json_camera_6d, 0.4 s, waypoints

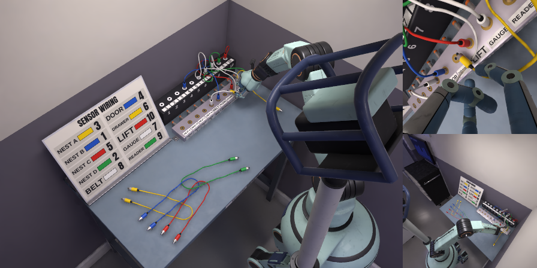R 166 -198 1599, -43 31 85, 73 67 13, 26, tips 0 28 102, 15 9 146, -15 8 146. Base. Camera 1240, 0 -60 -80
{"arm": {"position": [0.166, -0.198, 1.599], "rotation": [0.526, -0.680, 0.511, 0.735, 0.666, 0.130], "gripper": 0.026, "thumb": [0.000, 0.028, 0.102], "index": [0.015, 0.009, 0.146], "middle": [-0.015, 0.008, 0.146]}, "base": [0.000, 0.000, 0.000]}

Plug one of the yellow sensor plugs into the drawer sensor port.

{"arm": {"position": [0.160, -0.195, 1.617], "rotation": [0.494, -0.694, 0.524, 0.747, 0.647, 0.153], "gripper": 0.026, "thumb": [0.000, 0.028, 0.102], "index": [0.015, 0.009, 0.146], "middle": [-0.015, 0.008, 0.146]}, "base": [0.000, 0.000, 0.000]}
